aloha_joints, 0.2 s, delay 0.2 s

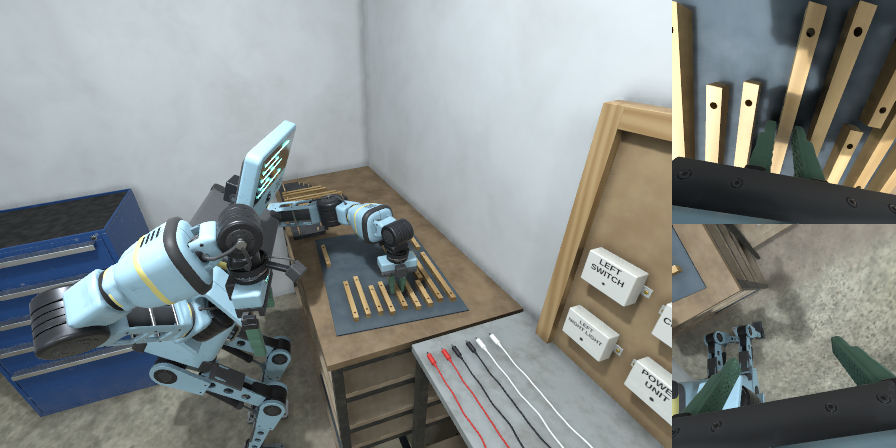R joints 66 138 1 110 144 -105 15, 272 -418 284, 0 0 -100, 0 -100 0, 110. L joints 132 -7 -87 51 93 -96 156, 596 -61 25, 0 0 -100, 99 13 0, 21. Torso joints 274. Base. Camera 429 -890 759, -1 87 -50, 100 -4 -8
[2.299, -0.118, -1.510, 0.895, 1.629, -1.678, 2.717, 0.19, 1.148, 2.404, 0.017, 1.927, 2.509, -1.835, 0.259, 1.00, 0.274, 0.000, 0.000, 0.000]

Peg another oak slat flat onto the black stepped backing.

[2.287, -0.115, -1.514, 0.903, 1.621, -1.670, 2.721, 0.19, 1.148, 2.404, 0.017, 1.927, 2.510, -1.835, 0.259, 1.00, 0.274, 0.000, 0.000, 0.000]
